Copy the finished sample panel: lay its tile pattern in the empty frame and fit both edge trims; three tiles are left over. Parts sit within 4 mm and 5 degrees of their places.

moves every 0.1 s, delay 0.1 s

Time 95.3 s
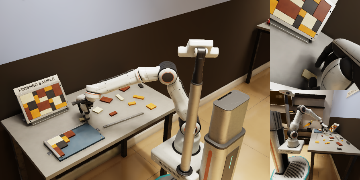C531 R427781628497600504452495588018t524539654i524594656m509562605r486557594l470556585e548685595

R501506500
hold
hold
hold
R500501500
R499504500
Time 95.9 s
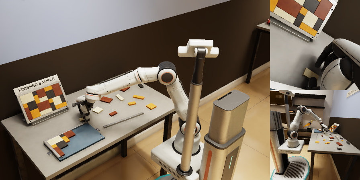C531 R427783628497600504452495588018t524539654i524594656m509562605r486557594l470556585e547685595

R499505499
R500504499
R501499500
Rt501500501
hold
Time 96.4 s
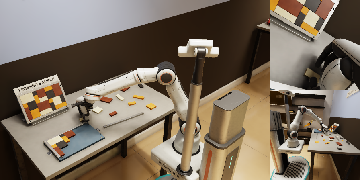C531 R426784627498600504452495588017t524539654i524594656m509562605r486557594l470556585e546686595

hold
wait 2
R499487500501502500500
R496475501502505501500t500496500i500503500
R489473504503510502500t499491503i499508503
R485481507504515502500t494487511i497512511
